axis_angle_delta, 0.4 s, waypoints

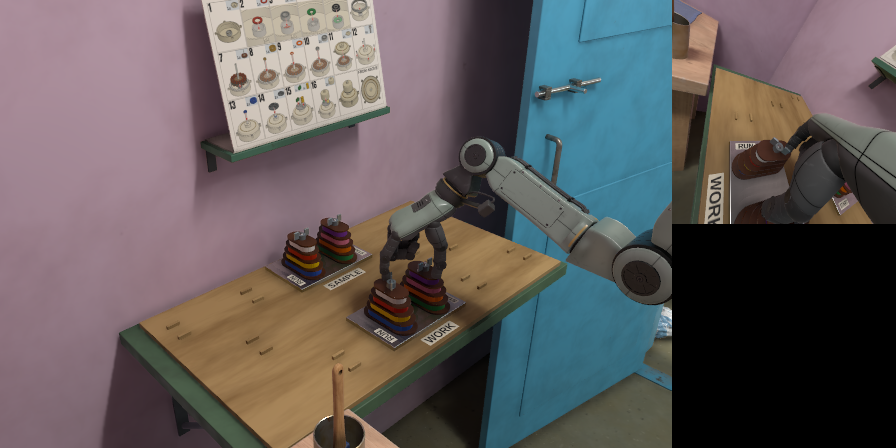R 558 268 122, 0 0 -100, 39 92 0, 53, tips 19 9 149, 21 108 149, 8 53 89, -13 49 79. Base. Camera -329 842 777, 81 -37 -46, -43 -90 -2

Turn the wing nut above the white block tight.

position: -3.2 -1.4 0.0; rotation: -0.38 -0.40 -0.84 0.2; gripper: 5.0; thumb: 0.0 0.0 0.0; index: -0.2 -0.6 0.1; middle: 0.0 0.0 0.0; ring: 0.0 0.0 0.0
base: 0.0 0.0 0.0
